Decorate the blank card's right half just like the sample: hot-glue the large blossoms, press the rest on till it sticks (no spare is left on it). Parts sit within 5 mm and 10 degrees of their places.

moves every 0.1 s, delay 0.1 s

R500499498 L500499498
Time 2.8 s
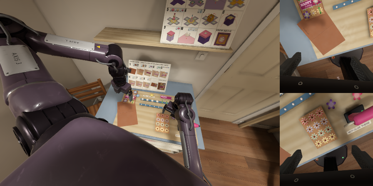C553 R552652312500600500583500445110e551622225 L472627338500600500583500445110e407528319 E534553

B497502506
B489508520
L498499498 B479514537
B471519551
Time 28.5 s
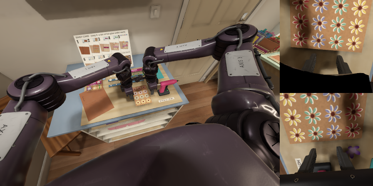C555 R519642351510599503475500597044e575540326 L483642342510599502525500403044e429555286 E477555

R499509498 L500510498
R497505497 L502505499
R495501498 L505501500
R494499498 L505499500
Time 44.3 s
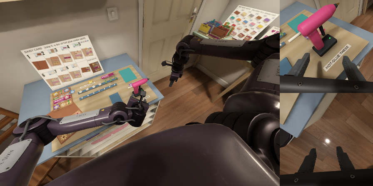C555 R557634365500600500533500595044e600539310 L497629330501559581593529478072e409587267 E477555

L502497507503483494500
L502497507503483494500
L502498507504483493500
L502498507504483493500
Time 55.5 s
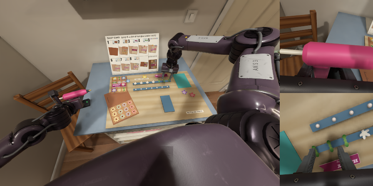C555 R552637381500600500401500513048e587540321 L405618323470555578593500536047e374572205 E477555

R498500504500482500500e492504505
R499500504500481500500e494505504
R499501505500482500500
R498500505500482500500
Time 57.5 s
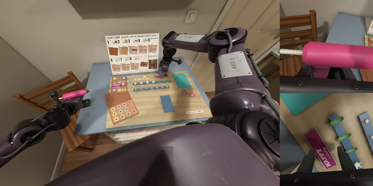C555 R547640393500600500474500403048e572543328 L405618323470555578594500535047e374571204 E477555

R499500505500482500500
R498500504500482500500
R498499504500483500500
R499500501500490500500
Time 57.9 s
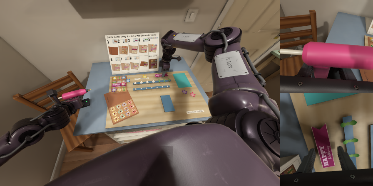C555 R546639396500600500506500400048e568543329 L405616323470555578594500535047e374571204 E477555

R500500499500497500500
hold
hold
hold
hold
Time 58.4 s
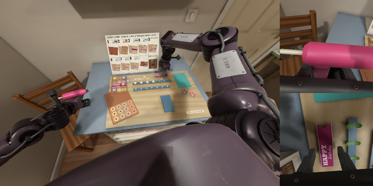C555 R546640397500600500512500401048e568543329 L405617323470555578594500535047e374571204 E477555

R501504498
R502509499
R502511499
R501510498
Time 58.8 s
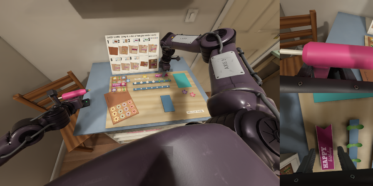C555 R546643397500600500512500401048e567545330 L405617323470555578594500535047e374571204 E477555

R500505498
R500501499
hold
R501499498500500500481
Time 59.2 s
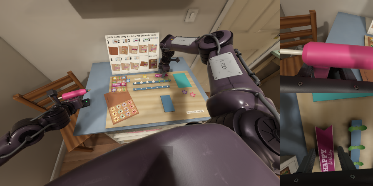C555 R546645397500600500512500401048e567546330 L405617323470555578594500535047e374571204 E477555

hold
hold
hold
hold
hold
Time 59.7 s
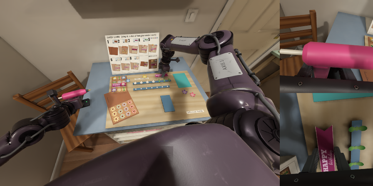C555 R547645397500600500512500401034e567546329 L405617323470555578594500535047e374571204 E477555

hold
R500499499501500500494
hold
hold
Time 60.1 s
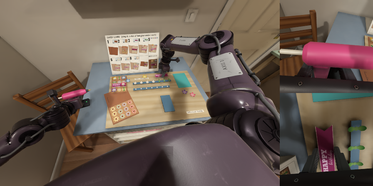C555 R547645397500600500512500401033e567546330 L405617323470555578594500535047e374571204 E477555

hold
R500494498
R498488496500501500500
R489486487500506500500
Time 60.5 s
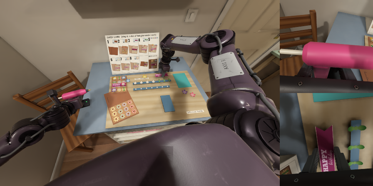C555 R546643397500600501512501401033e568545329 L405617323470555578594500535047e374571204 E477555

R480487476500511500500
R472491468499514500500
R467494464499515500500
R466496462500515500500
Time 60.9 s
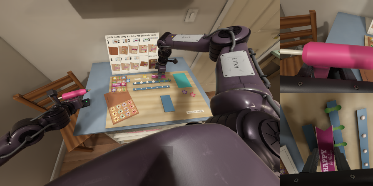C555 R536639386500600500494500400033e573542328 L405617323470555578594500535047e374571204 E477555

R465497462500516500500
R466497462499516500500
R465497462499516500500
R465498462500516500500
